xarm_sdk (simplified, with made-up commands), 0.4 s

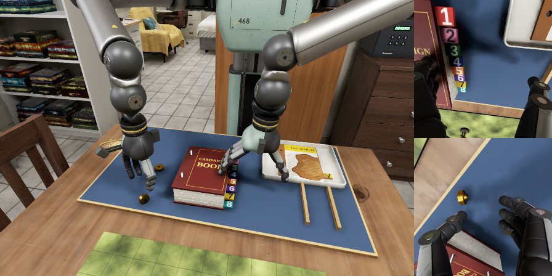R 550 -281 60, 0 0 -100, -70 -72 0, 53, tips 0 -36 145, 23 34 146, 0 34 146, -23 34 146. L 496 8 72, 0 -9 -100, 4 100 -9, 126, tips 0 85 139, 23 -83 141, 0 -83 141, -23 -83 141. Base. Camera 1013 -24 506, -83 -15 -54, -17 99 -1
right.set_servo_cartesian([549.6, -281.3, 60.2, -179.7, 0.0, -44.3])
right.set_gripper_position(358)
right.move_thumb(0.0, -36.3, 144.9)
right.move_index(23.0, 34.3, 146.2)
right.move_middle(0.0, 34.5, 146.3)
right.move_ring(-23.0, 34.4, 146.4)
left.set_servo_cartesian([495.7, 7.8, 72.3, -175.1, 0.3, 178.0])
left.set_gripper_position(850)
left.move_thumb(0.0, 84.6, 139.3)
left.move_index(23.0, -83.4, 141.4)
left.move_middle(0.0, -83.3, 141.2)
left.move_ring(-23.0, -83.3, 141.2)
base.move(0.0, 0.0, 0.0)

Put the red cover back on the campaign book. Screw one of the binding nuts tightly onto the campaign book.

right.set_servo_cartesian([577.9, -285.1, 43.4, -179.7, 0.0, -43.2])
right.set_gripper_position(363)
right.move_thumb(0.0, -36.8, 144.9)
right.move_index(23.0, 34.5, 146.2)
right.move_middle(0.0, 34.8, 146.3)
right.move_ring(-23.0, 34.7, 146.4)
left.set_servo_cartesian([495.9, 7.8, 70.6, -175.8, 0.3, 178.0])
left.move_thumb(0.0, 84.1, 140.2)
left.move_index(23.0, -81.4, 141.4)
left.move_middle(0.0, -81.9, 141.9)
left.move_ring(-23.0, -83.0, 141.6)
base.move(0.0, 0.1, 0.0)
